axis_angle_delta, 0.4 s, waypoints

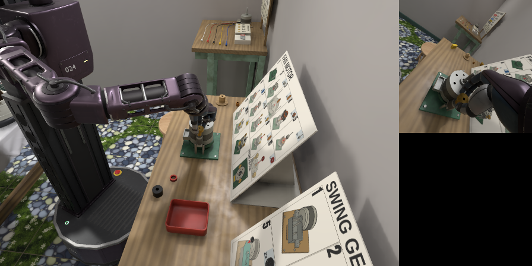R 555 17 113, -1 -1 -100, -4 100 -1, 18, tips 13 23 104, 20 52 105, 5 55 105, -8 34 52, -18 33 47. Base. Camera 825 -517 578, -35 69 -63, 89 45 0

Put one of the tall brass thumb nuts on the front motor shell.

position: 0.2 -0.1 -0.1; rotation: -0.01 -0.04 -1.00 25.7; gripper: 0.3; thumb: -0.1 0.5 0.0; index: 0.0 -0.1 0.0; middle: 0.0 -0.2 0.0; ring: 0.0 0.1 -0.3; little: 0.0 0.1 -0.3
base: 0.0 0.0 0.0
